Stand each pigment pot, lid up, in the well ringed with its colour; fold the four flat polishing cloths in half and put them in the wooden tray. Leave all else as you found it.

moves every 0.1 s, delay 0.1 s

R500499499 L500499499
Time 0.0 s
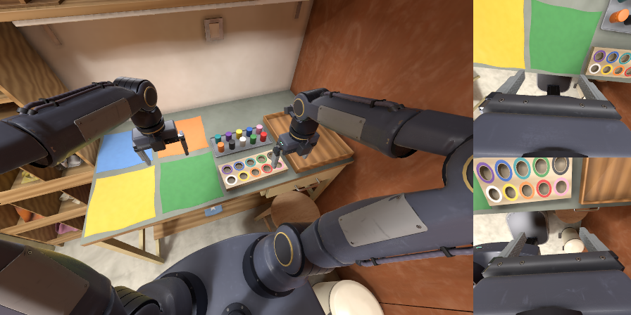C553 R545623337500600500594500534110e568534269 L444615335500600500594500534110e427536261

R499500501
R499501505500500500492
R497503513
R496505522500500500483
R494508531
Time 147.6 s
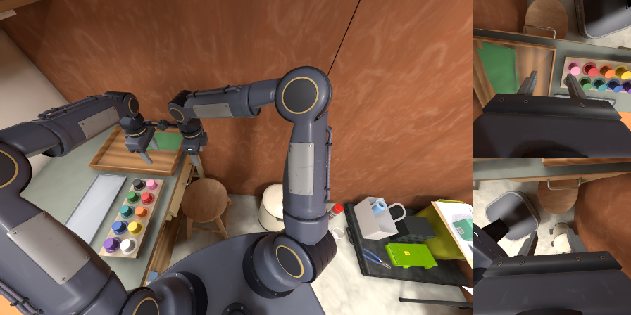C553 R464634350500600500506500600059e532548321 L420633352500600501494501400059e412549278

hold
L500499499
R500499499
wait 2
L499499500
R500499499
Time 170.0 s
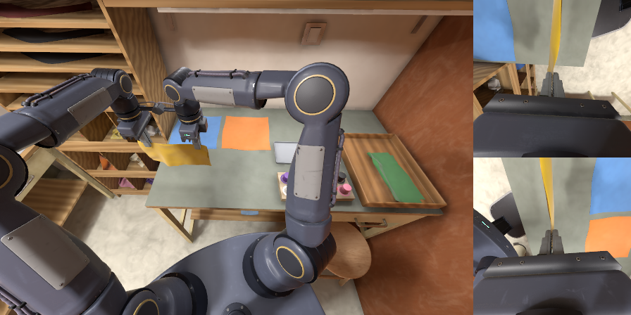C553 R466618350500600500506500600002e535544316 L421618353500600500494500400002e414547276

hold
hold
hold
hold
R501500499
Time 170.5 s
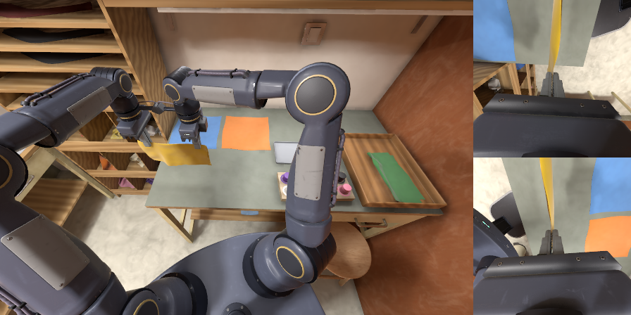C553 R466618350500600500506500600002e535544316 L421618353500600500494500400002e414547276

hold
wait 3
B500500498
B500499491
B499498480
B499497468
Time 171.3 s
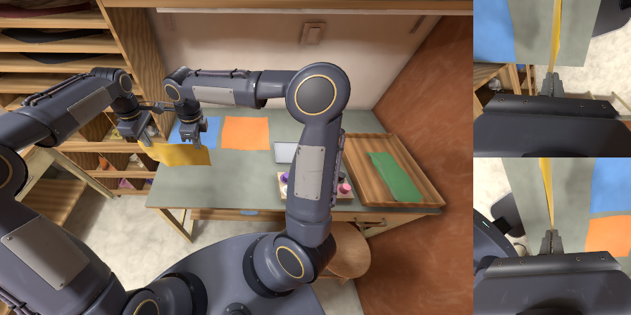C553 R466618350500600500506500600002e536544316 L421618353500600500494500400002e415547277

B498496458
B498495449
B497494440
B497494433
B497493426
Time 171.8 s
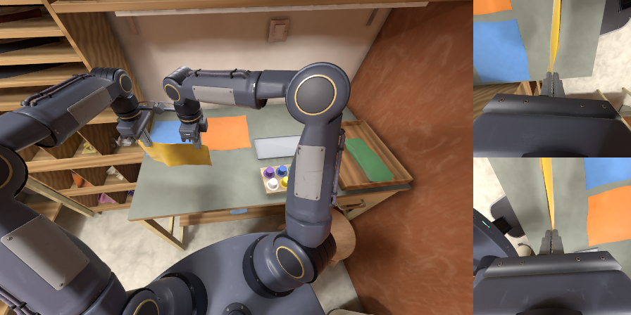C553 R466618350500600500506500600002e538544315 L421618353500600500494500400002e416547278

B497493422
B497492419
B496492415
B496492417
B496492417
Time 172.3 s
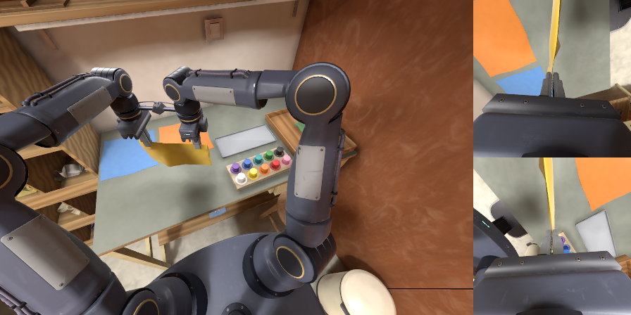C553 R466618350500600500506500600002e538544314 L421618353500600499494499400002e416547278

B497493420
B497493422
B497493429
L500499499501500500500 B497493435
B497495443
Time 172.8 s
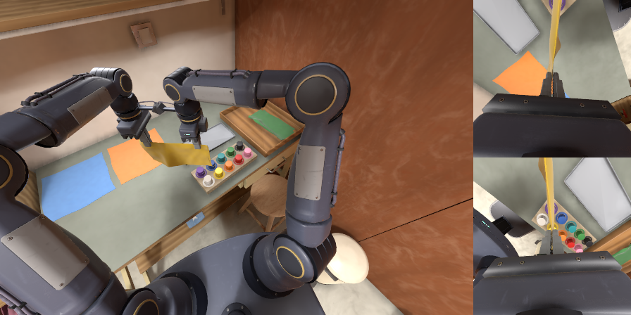C553 R466618350500600500506500600002e535544316 L421618353500600499494499400002e414547276

B498496451
B499497461
B499497472
B499498484
B500499492
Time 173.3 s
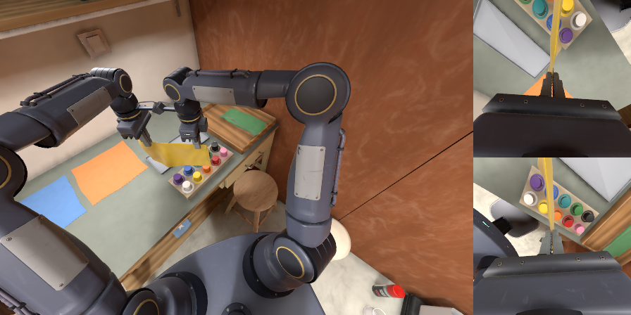C553 R466618350500600500506500600002e536544316 L421618353500600500494500400002e414547276

B502500490
B503500479
R501500500 B505499463
B508499449
B510498438
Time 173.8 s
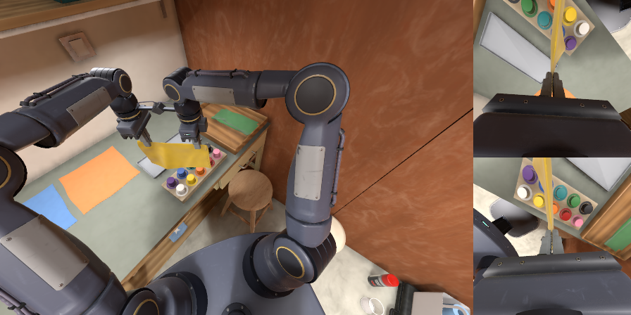C553 R466618350500600500506500600002e535544316 L421618353500600500494500400002e414547276

B510498431
B511498424
B511498423
B512498423
B511498425
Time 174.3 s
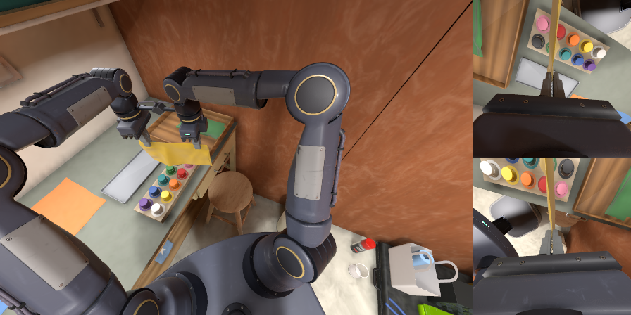C553 R466618350500600500506500600002e535544316 L421618353500600500494500400002e414547276

B510498431
B508498443
B507499455
B505500466
B503500482
